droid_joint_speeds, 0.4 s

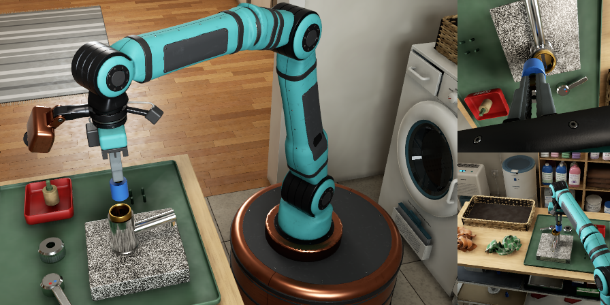R joints -13 10 76 0 94 31, 737 156 1076, 0 0 -100, 31 95 0, 8. Camera 1025 987 1712, -46 -69 -57, -83 55 1

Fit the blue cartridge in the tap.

[-0.02, 0.02, -0.01, 0.00, -0.01, 0.02, 1.00]
